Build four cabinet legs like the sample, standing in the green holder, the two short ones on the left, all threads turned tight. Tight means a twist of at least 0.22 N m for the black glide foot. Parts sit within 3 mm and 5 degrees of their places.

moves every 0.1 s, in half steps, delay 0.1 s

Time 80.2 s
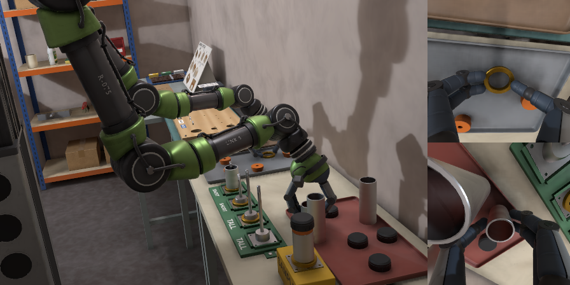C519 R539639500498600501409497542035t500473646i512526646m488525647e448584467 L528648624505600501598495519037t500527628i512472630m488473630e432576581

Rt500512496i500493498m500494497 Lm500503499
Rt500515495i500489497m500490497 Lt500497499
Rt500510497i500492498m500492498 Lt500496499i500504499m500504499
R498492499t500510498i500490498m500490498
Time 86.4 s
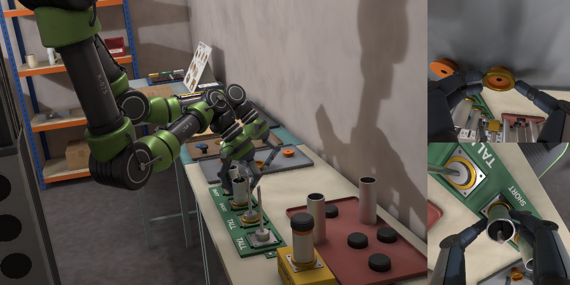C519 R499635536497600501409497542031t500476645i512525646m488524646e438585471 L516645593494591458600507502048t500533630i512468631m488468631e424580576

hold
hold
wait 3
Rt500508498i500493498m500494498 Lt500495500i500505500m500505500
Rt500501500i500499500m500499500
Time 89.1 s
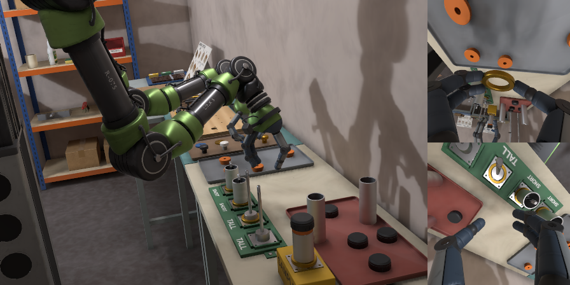C519 R520615526497600502420497560047t500467645i512532646m488531646e448582476 L512624603497589455599508510041t500529628i512470630m488473630e423580580

R627496434498540499500 L491462518
R627496434500540497500 L494476511500496500500
R627496431500540497500 L496486505t500489497m500509497
R627496431500538497500
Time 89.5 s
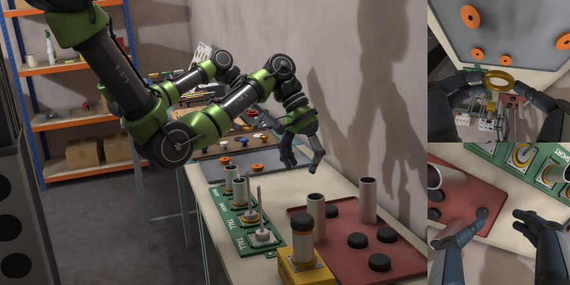C519 R541615516497600502435497576047t500467645i512532646m488531646e461577479 L511618607499589454599508513041t500529628i512470630m488473630e423579581

R623494433498538499500 L497496500
R620494437498536499500
R604494444498532499500 Lt500489496
R584496454500526497500 Li500511496
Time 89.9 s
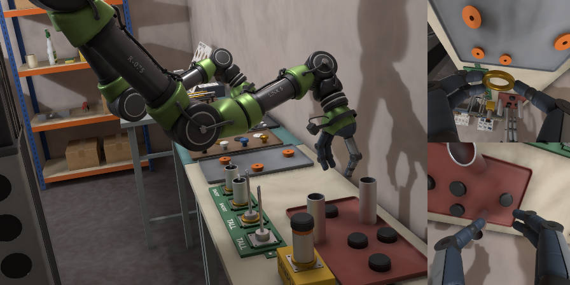C519 R561615506498600502453497588047t500467645i512532646m488531646e477569481 L511617607499589454599508514041t500529629i512470630m488473630e423579581

R559496467500520497500 Lm500508496
R537496478 Lt500490496
R518496486
R508498493500504500500
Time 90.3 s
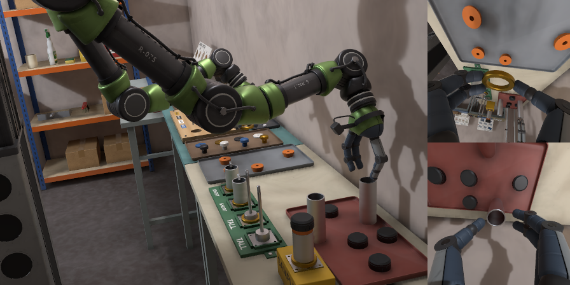C519 R573614500499600502464497593047t500467645i512532646m488531646e487561481 L511617607499589454599508514041t500529629i512470630m488473630e423579581

R500498497500502500500
hold
hold
hold
hold
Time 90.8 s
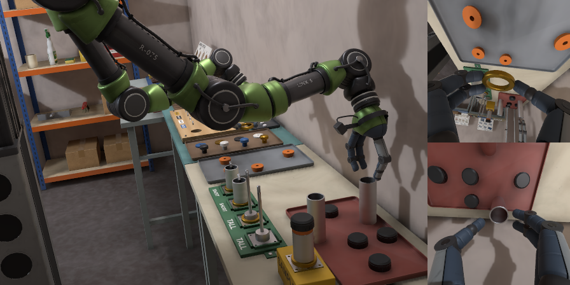C519 R574614499499600502465498594047t500467645i512532646m488531646e488560481 L511617607499589454599508514041t500529629i512470630m488473630e423579581

hold
R498508499
R497520500
R497544500501500498500
R497564500
R497576498
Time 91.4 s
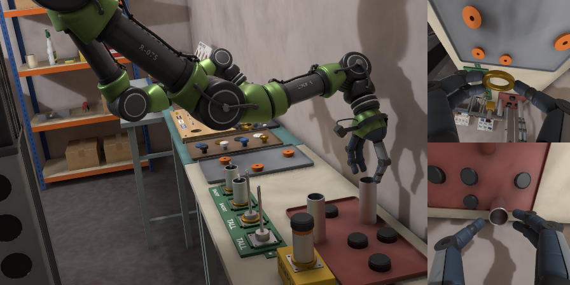C519 R574617500499600502465497594047t500467645i512532646m488531646e488560481 L511617607499589454599508514041t500529629i512470630m488473630e423579581

R497574498
R497558498
R498540499
R498520499
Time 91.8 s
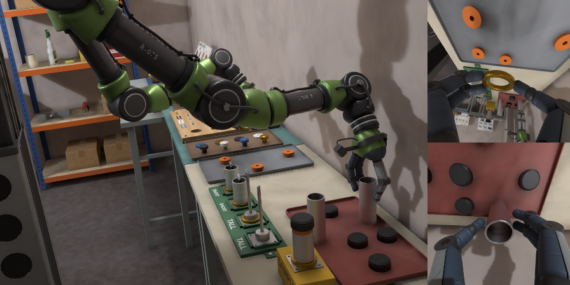C519 R574629499499600503465497594047t500467645i512532646m488531646e489560481 L511617607499589454599508514041t500529629i512470630m488473630e423579581

R498508499
hold
hold
hold
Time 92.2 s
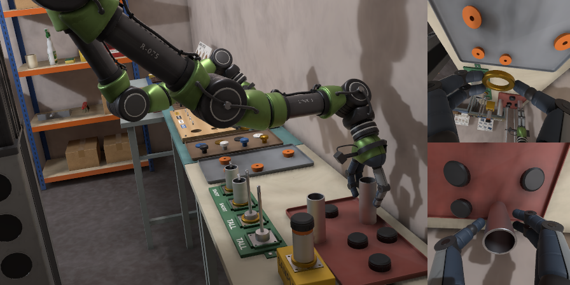C519 R574632500500600503465497594047t500467645i512532646m488531646e489559482 L511617607499589454599508514041t500529629i512470630m488473630e423579581

Rt500504500i500496500m500496500
Rt500510500i500489500m500490500
Rt500506499i500495499m500496499
Rt500501500i500498500m500498500
Rt500501500i500499500m500499500
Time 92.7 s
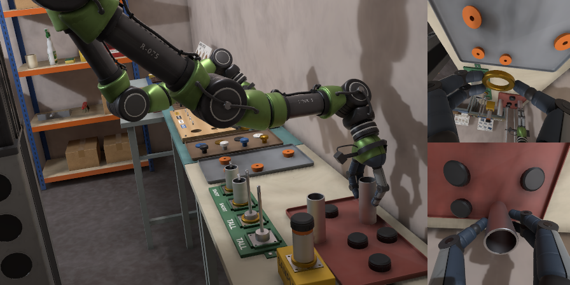C519 R574632500500600503465497594035t500473645i512525646m488526646e489559482 L511617607499589454599508514041t500529629i512470630m488473630e423579581

Rt500511497i500491498m500491498
Rt500521493i500483496m500484496
Rt500525490i500480493m500481493
R496496499t500523491m500481494
R484488501500494500500i500480493m500480494
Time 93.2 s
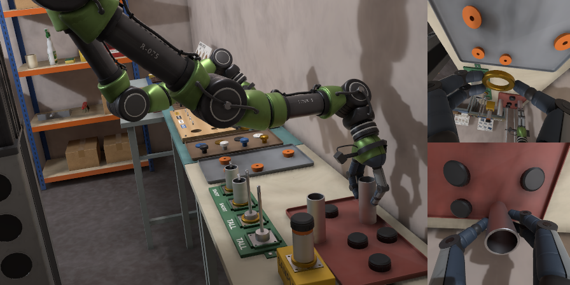C519 R574632500500600503465497594031t500476644i512524646m488524646e489559482 L511617607499589454599508514041t500529629i512470630m488473630e423579581

R469474504500486500500
R440454509500474500500
R413432514500464500500
R395418517500454500500
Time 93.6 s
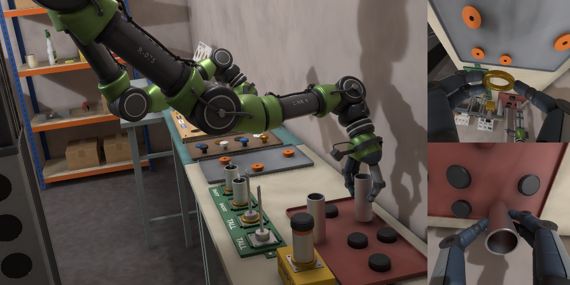C519 R570629500499600503460497592030t500476644i512524646m488524646e484564480 L511617607499589454599508514041t500529629i512470630m488473630e423579581

R387410518499450502500
R384410519499448502500
R382410517499448502500
R382410517500448503500
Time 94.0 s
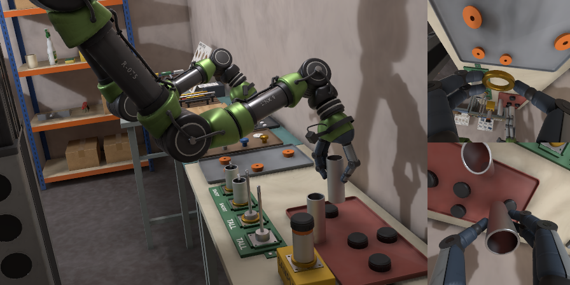C519 R554616503499600502438498578030t500476644i512524646m488524646e468575477 L511617607499589454599508514041t500529629i512470630m488473630e423579581

R384410519500448503500
R384410519500448503500
R384410519499448502500
R384410519499448502500
